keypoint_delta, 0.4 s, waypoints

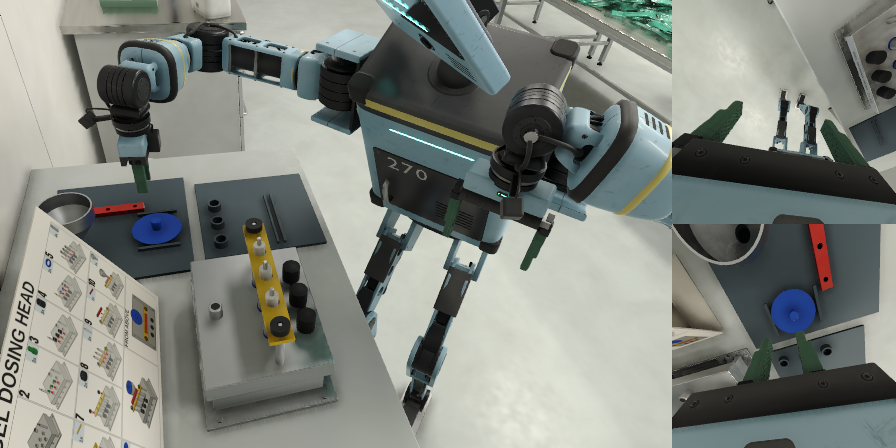R -345 646 841, 0 100 -2, -18 2 98, 34. L 267 490 542, 1 100 1, -86 0 52, 110. Base. Camera 1612, 6 65 75, 100 -8 0

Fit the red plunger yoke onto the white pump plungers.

R397595574505500499490500505 L500500500 B500500500
